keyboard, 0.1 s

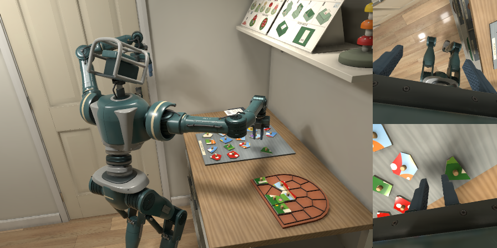R 325 746 1309, 3 100 8, 95 0 -30, 25. L -291 445 1622, 0 100 0, 86 0 -51, 110. Base. Camera 834, -3 44 90, 100 7 0

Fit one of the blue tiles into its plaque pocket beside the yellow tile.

R> d3 f2 w21 k1 e3
